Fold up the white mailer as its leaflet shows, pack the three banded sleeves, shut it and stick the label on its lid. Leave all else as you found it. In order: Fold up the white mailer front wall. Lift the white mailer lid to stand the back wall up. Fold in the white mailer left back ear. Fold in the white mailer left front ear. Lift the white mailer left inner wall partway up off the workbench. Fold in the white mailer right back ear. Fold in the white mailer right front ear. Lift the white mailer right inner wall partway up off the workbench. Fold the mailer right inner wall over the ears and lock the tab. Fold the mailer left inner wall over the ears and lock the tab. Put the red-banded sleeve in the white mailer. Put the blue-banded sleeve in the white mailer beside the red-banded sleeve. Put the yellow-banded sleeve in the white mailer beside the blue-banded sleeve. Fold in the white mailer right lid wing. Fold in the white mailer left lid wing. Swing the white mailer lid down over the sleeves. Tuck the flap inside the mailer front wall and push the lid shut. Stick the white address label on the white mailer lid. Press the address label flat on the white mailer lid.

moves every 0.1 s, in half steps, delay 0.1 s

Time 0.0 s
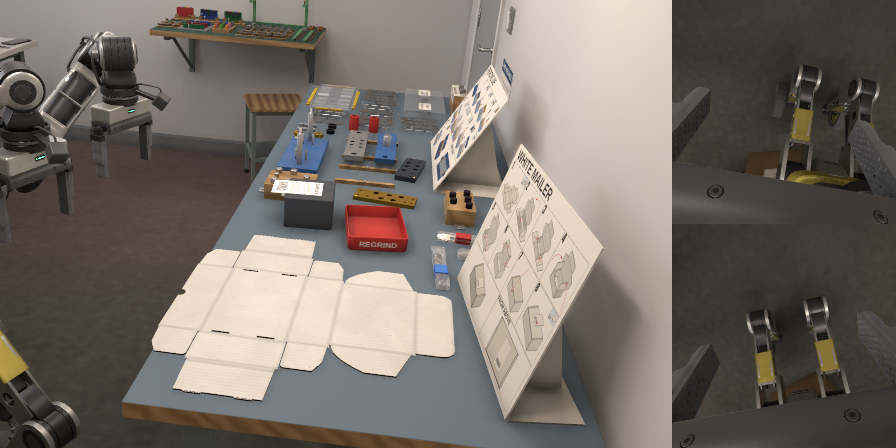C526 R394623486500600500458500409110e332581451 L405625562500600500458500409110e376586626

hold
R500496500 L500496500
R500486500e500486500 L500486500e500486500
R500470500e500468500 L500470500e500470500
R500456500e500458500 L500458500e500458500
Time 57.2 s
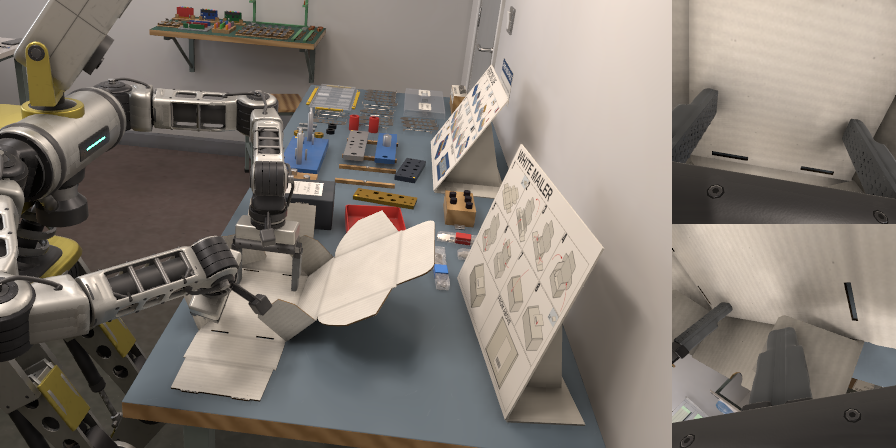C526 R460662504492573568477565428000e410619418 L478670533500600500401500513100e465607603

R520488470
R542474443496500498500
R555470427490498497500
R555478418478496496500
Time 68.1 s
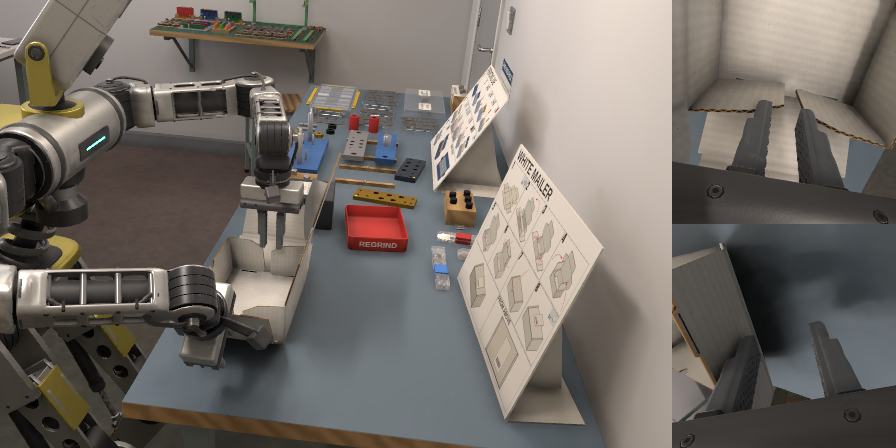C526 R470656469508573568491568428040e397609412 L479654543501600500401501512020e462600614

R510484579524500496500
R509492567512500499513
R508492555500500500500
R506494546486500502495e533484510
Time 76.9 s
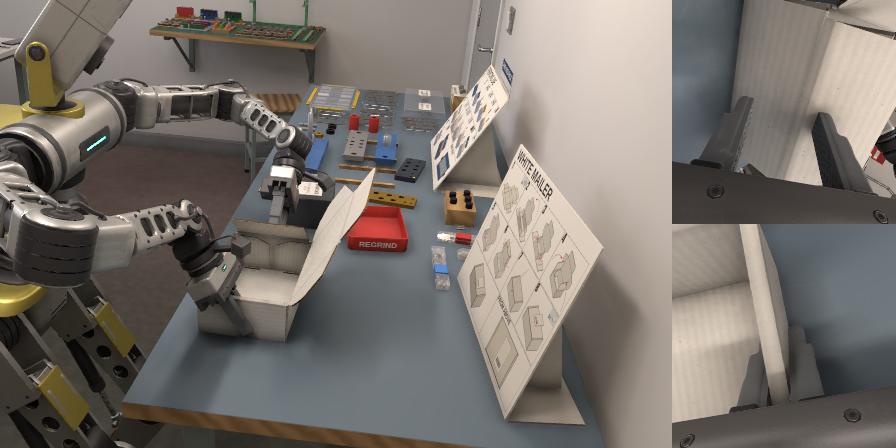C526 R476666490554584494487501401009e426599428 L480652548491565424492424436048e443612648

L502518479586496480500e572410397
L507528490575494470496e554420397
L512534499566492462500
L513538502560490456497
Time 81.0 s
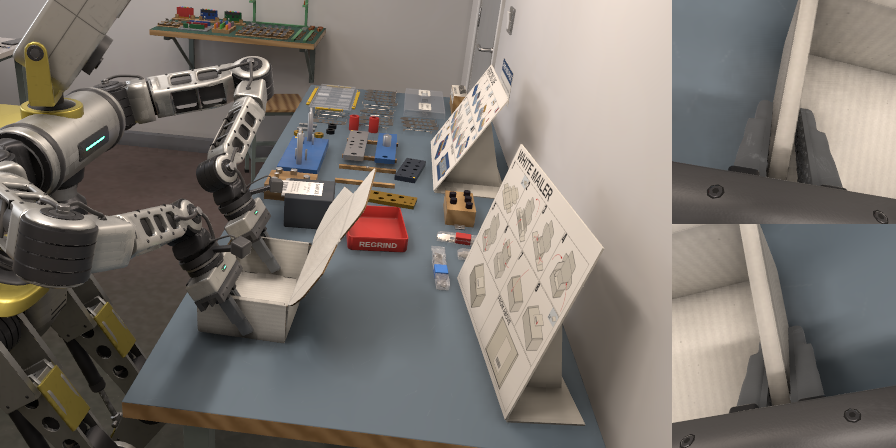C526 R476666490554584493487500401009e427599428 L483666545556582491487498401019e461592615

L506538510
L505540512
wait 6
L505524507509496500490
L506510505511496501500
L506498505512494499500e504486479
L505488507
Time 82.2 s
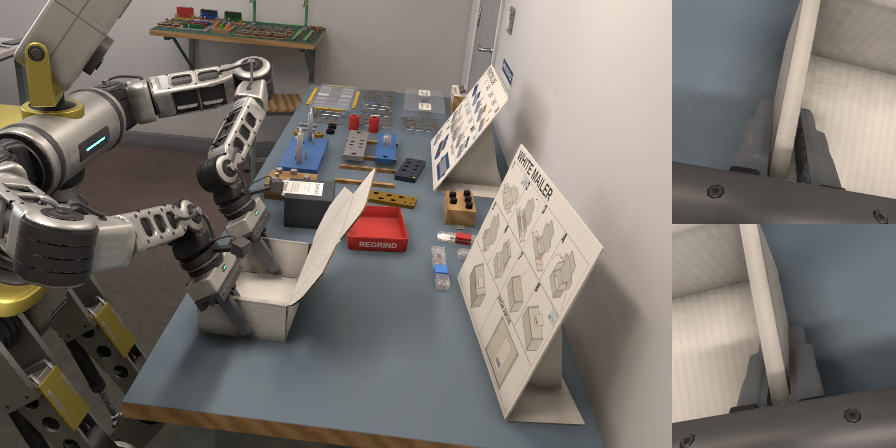C526 R476666490554584493487500401009e427599428 L483666545555583493488500401017e461591614

L505488507511496496492
L505494507508496497493
L506502505504498497494
L507504504502498496495
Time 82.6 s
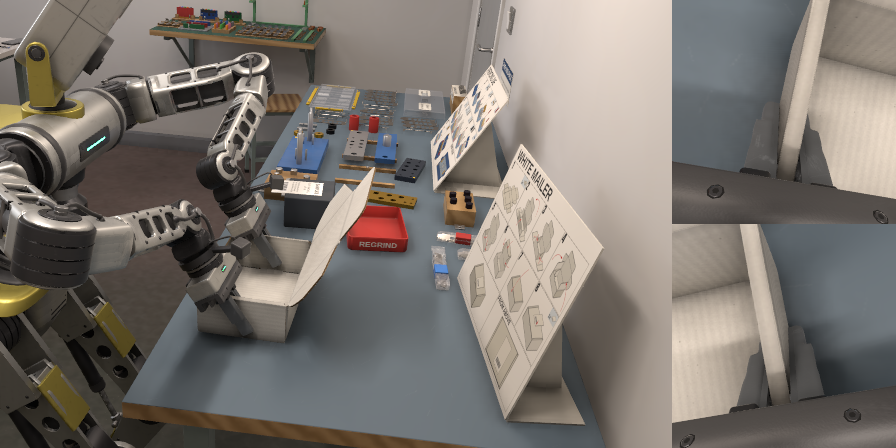C526 R476666490554584495488502401009e426599427 L483664546555583497489503401010e461589613

L505510503501500498495
L506512501499500497495
L504514500496500498500
L503514499496502498500
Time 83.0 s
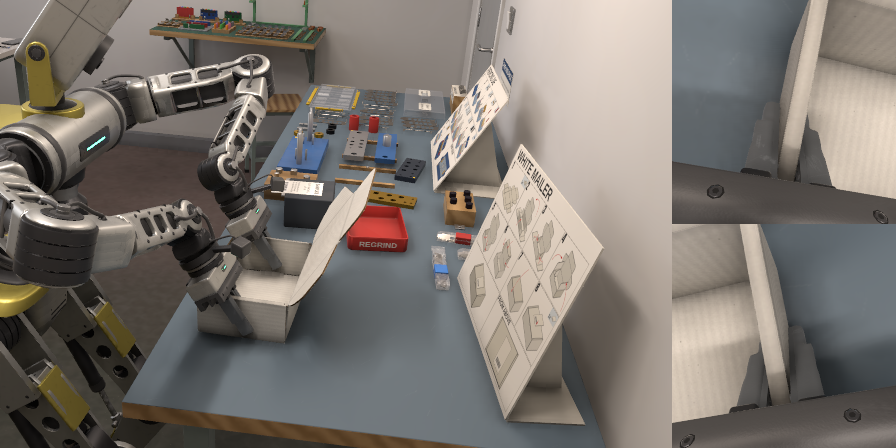C526 R476666490554584493487500401009e426599428 L483665546555583494488501401009e461590615

hold
hold
L503520499499502497507
L503528499
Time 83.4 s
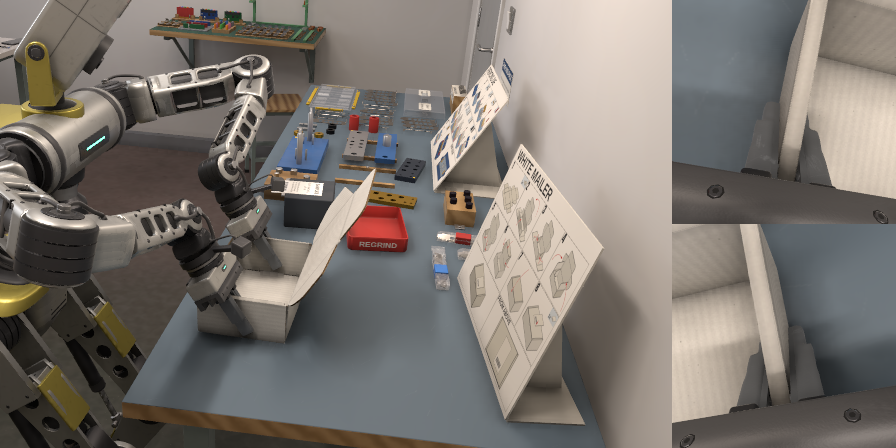C526 R476666490554584493487500401009e427599428 L483665546555583493487500401009e461591615

L503532499
L503532499
L503532499
hold
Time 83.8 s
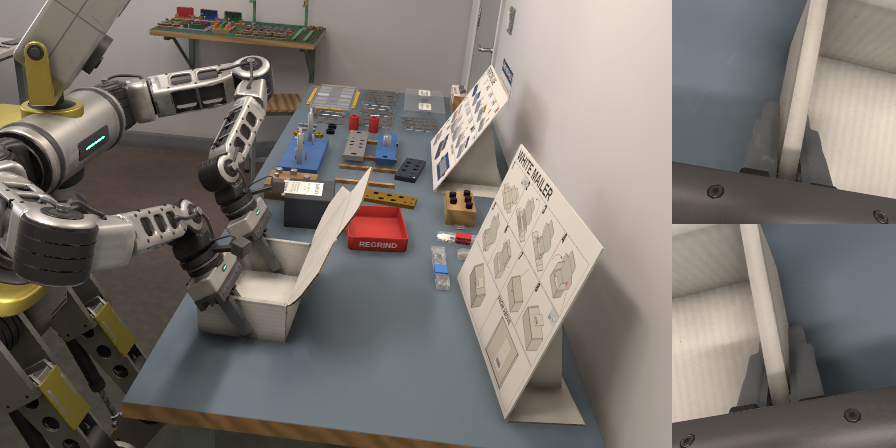C526 R476666490554584493487500401009e427599428 L483666546555583493487500401010e461591615

hold
hold
hold
hold
hold
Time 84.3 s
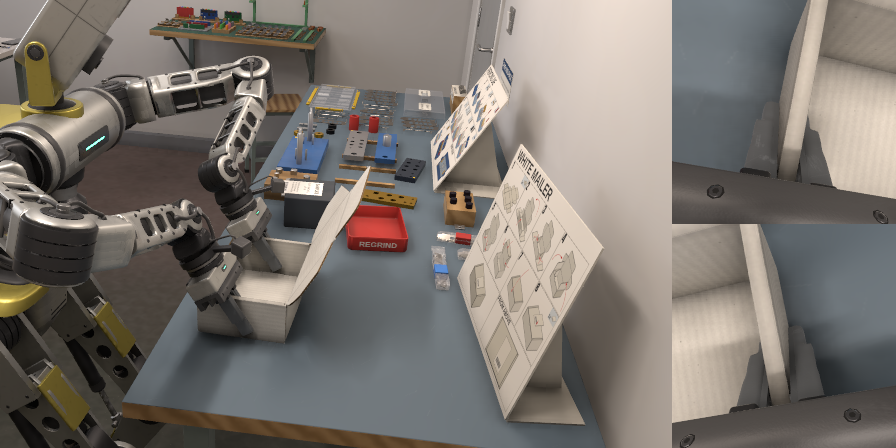C526 R476666490554584493487500401009e427599428 L483666546555583493487500401010e461591615

R502500496500498496521 L503508499499500497521
R502486496 L503486499e496482503
R502478496 L503456499
R500474500 L497430501
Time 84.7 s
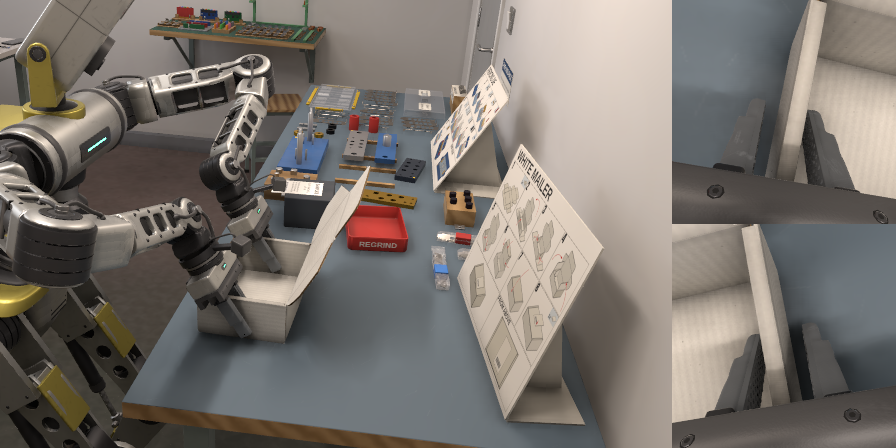C526 R476665490555583493488500401030e426599427 L483664546555583493487500401031e461590615

R500470500 L496406509
R500466500 L496396525
R498464499 L496418561e453460572
R497464501499496502500 L503454597e438486606
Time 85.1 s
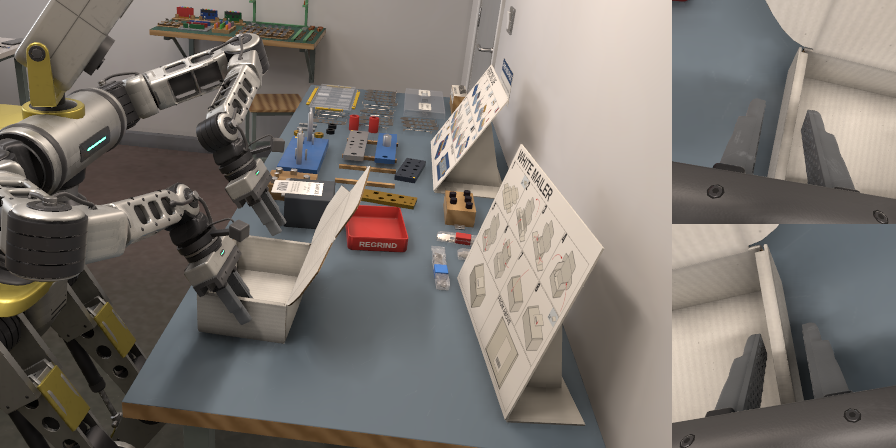C526 R476658490556583494488501401030e424596426 L483644550556583492487500401031e456580621

R497464501495476506500 L515480617499496506500e431514615
R498464499490454511503 L526494623501490512503e429528606
R498464495489444513500 L533498622500488513500e429532588
R496466494490442515507 L538500622500488513503
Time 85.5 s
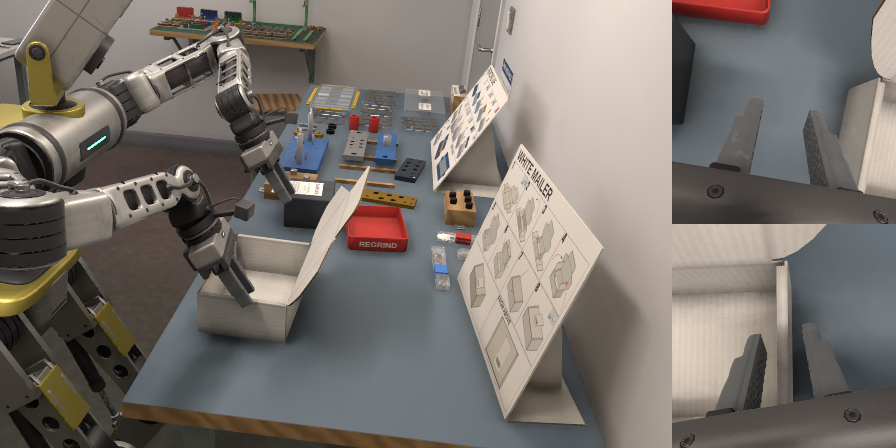C526 R475650490552586502511496401033e420592424 L486640574552585495491499400034e441581644

R494466490488440514500 L538500622500488513500
R492470485488440514503 L538502622502488514504
R489476477488440514500 L539500620503488513500
R487480471488440514504 L539500620501488512504
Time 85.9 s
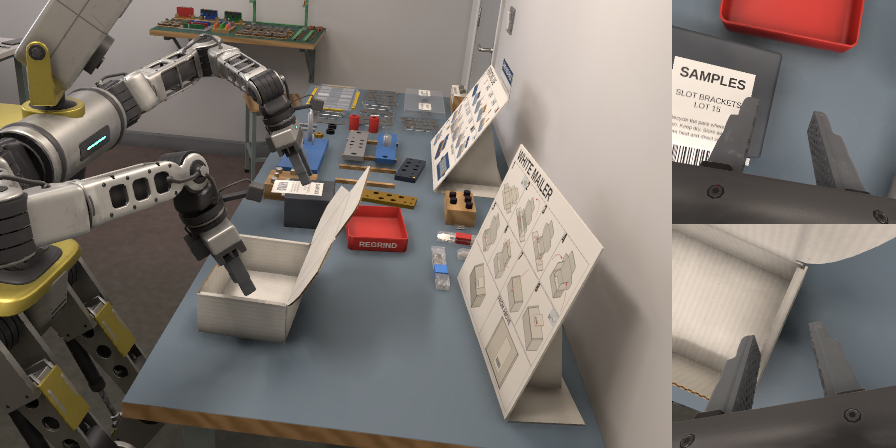C526 R474643487538591515552492415040e412590420 L494640601543590498500498400041e428589658

R484486470488440514500e481498493 L536498621500488513500e473512518
R483490467488440514500 L536498621500488513500e482502509
R483494467488440514500 L538498622501488512500
R485496468488440514500 L538500622501488512500
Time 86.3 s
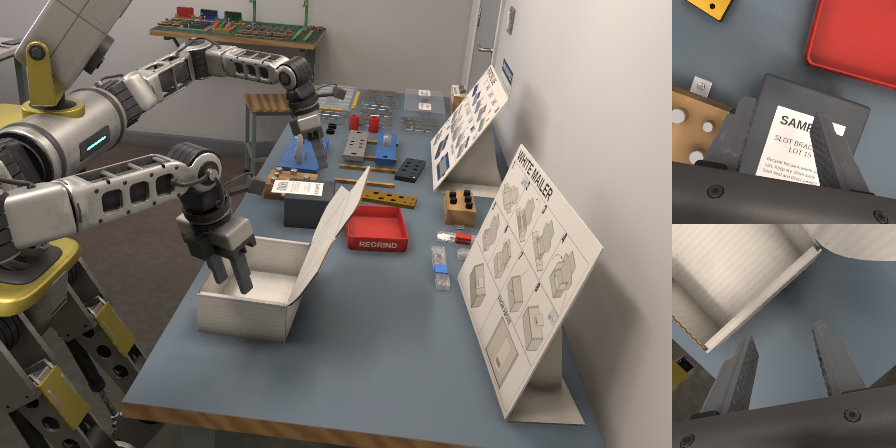C526 R470639480521596520584493446044e408590418 L502639626534594501509498400045e421592662

R488496474488440514500 L539500620501488512500
R493496483489444513500 L539498620501488512500
R496500491494464508500 L539498620502492510500
L536498616e538490479
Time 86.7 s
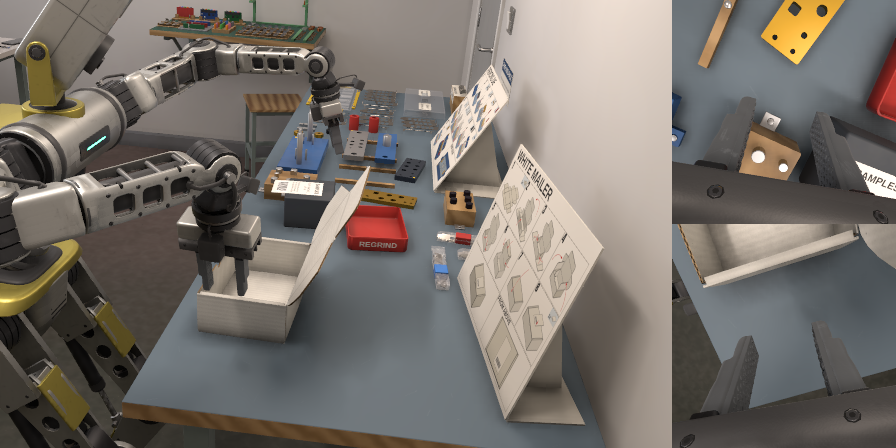C526 R468639475503598518599500484044e411590419 L510639652525597503518499402045e424593661

L530498593502498501500
L521498564
L513500533
hold
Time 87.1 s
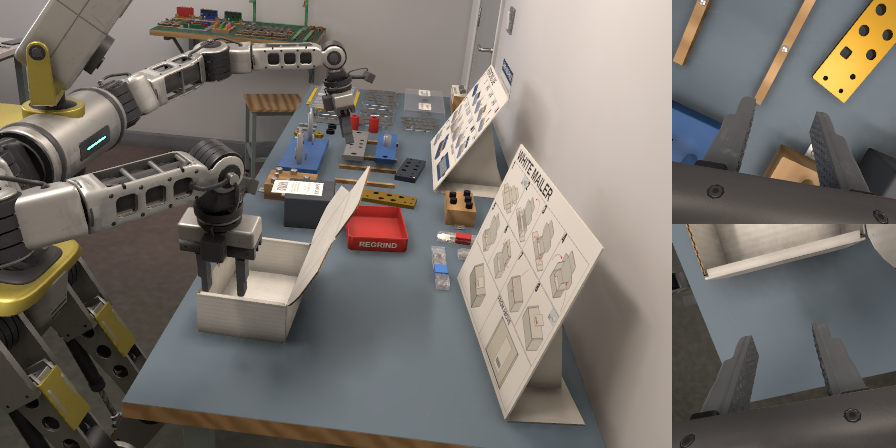C526 R468639475502598518599500487044e411590419 L515639670523597504519499402045e432592656

hold
hold
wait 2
R499498502 L499500502
hold
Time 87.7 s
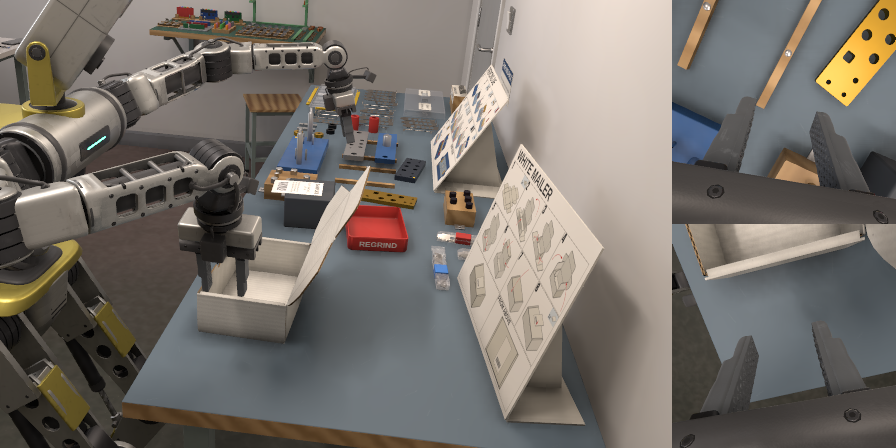C526 R468639475502598518599500486044e411590419 L516639670524597504519500402045e432592656

hold
hold
B501500496
B506500485
B513500468
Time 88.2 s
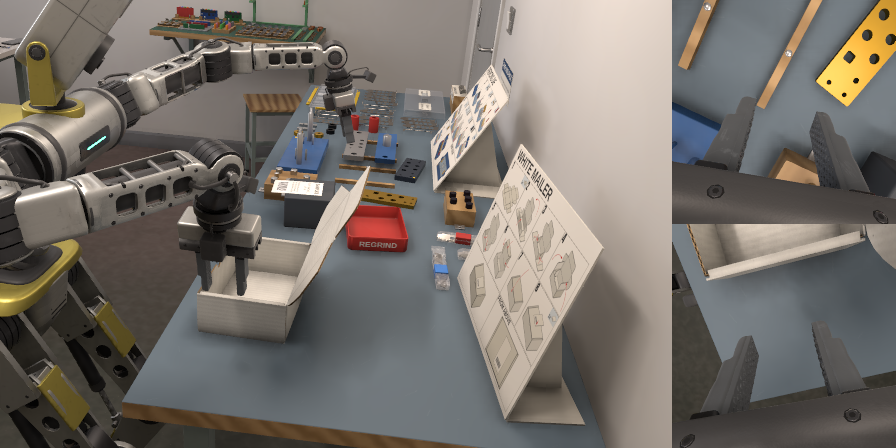C526 R468638475502598517599500486044e411590419 L516639670524597504518500402045e432592656

R502502496 L504500496 B521499453
R500502496 B526498441
L502500496 B529498434
B529498431
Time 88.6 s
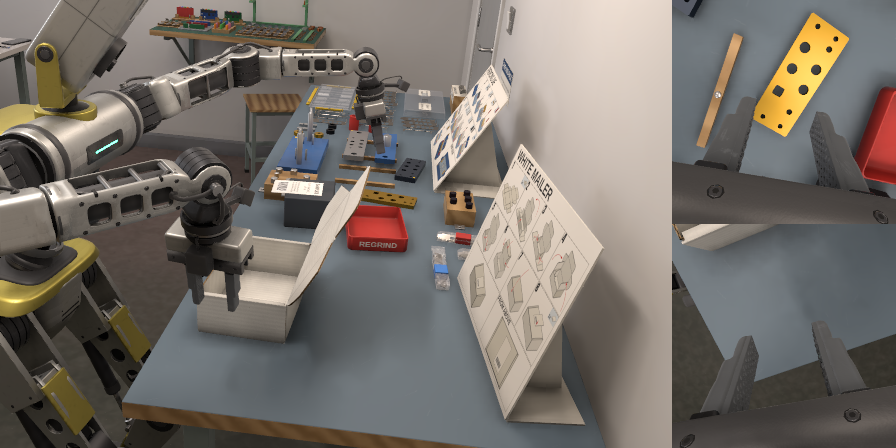C526 R466638459505598517596500471044e399590412 L543638645524597500503500400045e462592641

L501500498 B528499433
B526499439
L500500500 B521499450
B515499465
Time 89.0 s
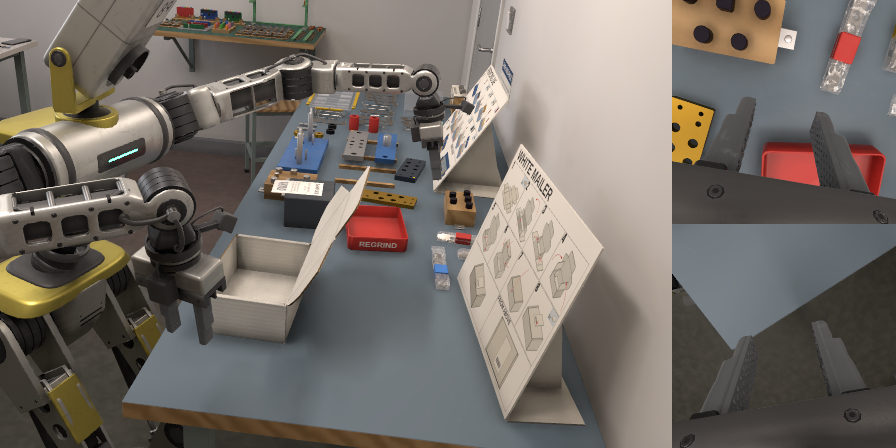C526 R461638442508598516589500455044e389590408 L569638612524597497486500401045e485592625

L497500505 B507499482
hold
R501500503 L497500505
hold
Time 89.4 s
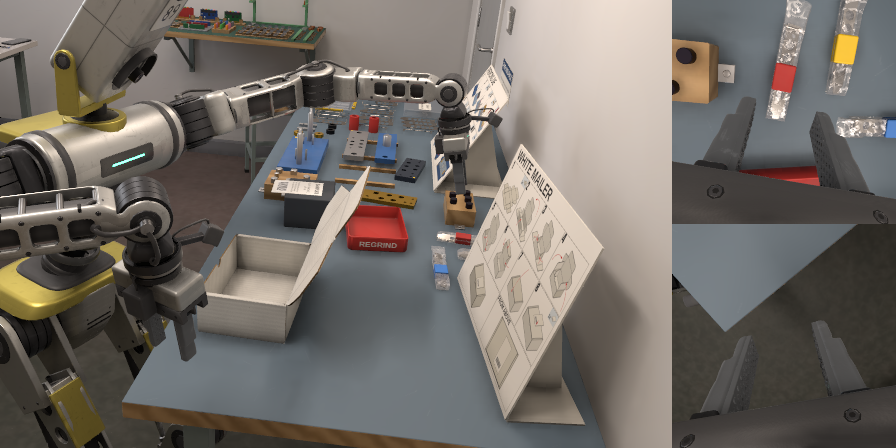C526 R458638436509598515586500449044e384590406 L577639598523597495479500402045e494592617

hold
hold
hold
L503516499
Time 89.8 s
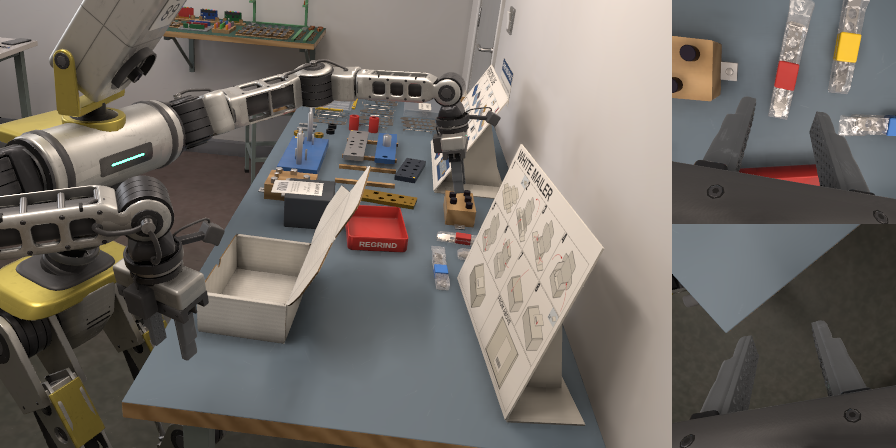C526 R458639436509598515586500449044e384590406 L577639598524597495479500402045e494592617

L506534496
L509554496500498500500
L510564494
L510568494
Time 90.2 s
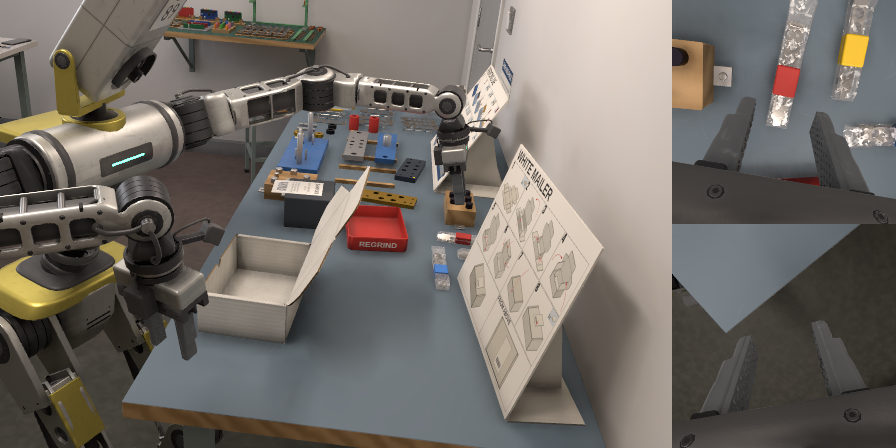C526 R458639436509598515586500449044e384590406 L578649597524597495480500402045e495595616

L513568493
L514570494
L513568496
L511554496
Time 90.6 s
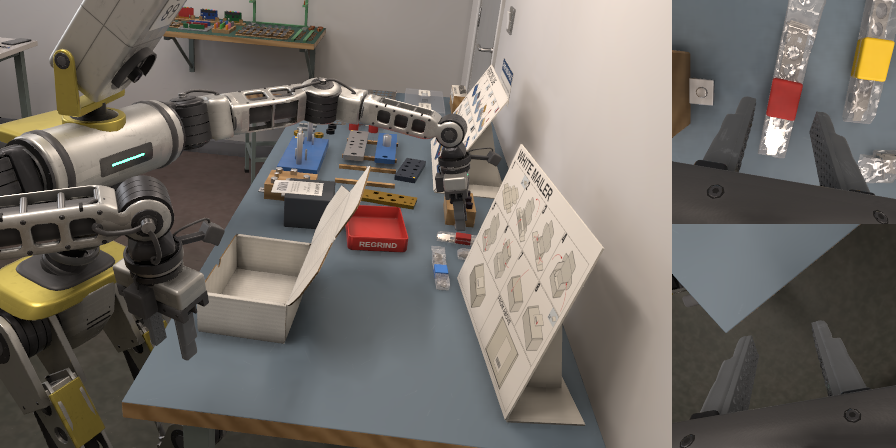C526 R458639436509598515586500449044e384590406 L581662596524597495480500402045e497600614

L508536497
L504518500
hold
hold
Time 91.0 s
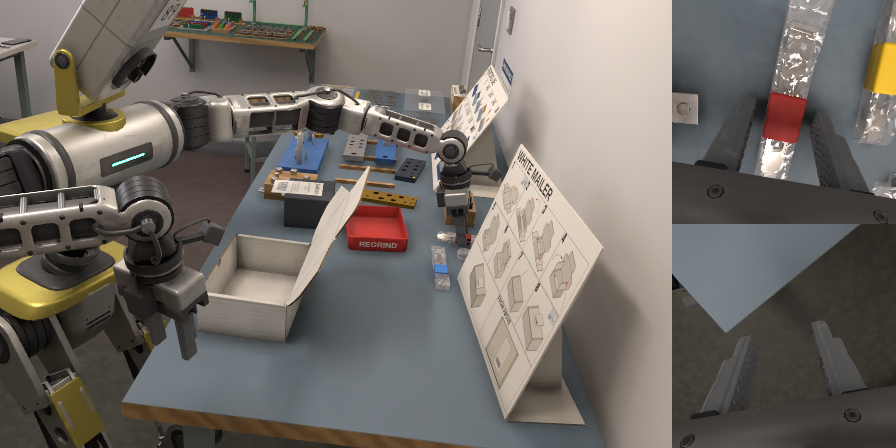C526 R458639436509598515586500449044e384590406 L582669596524597495480500402045e499603611

L500498500500500500494
hold
hold
L500500500500500500494
hold
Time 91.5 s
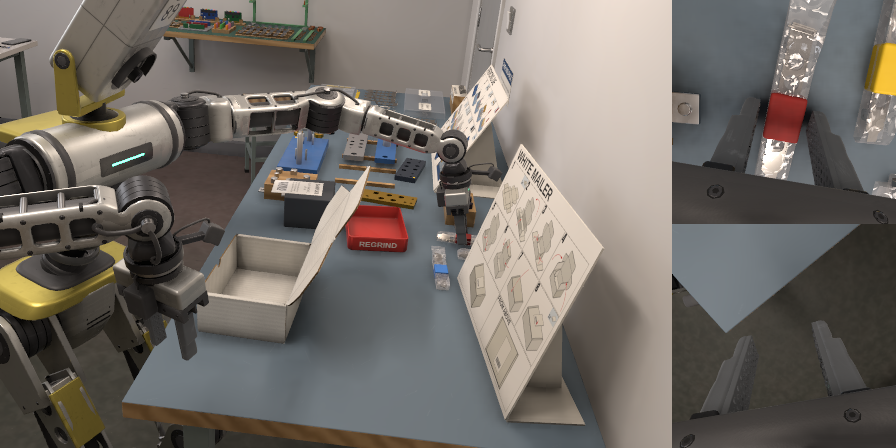C526 R458639436509598515586500449044e384590406 L582669596524597495480500402039e499603611

L500500500500500500494
hold
L500500500500500500494
hold
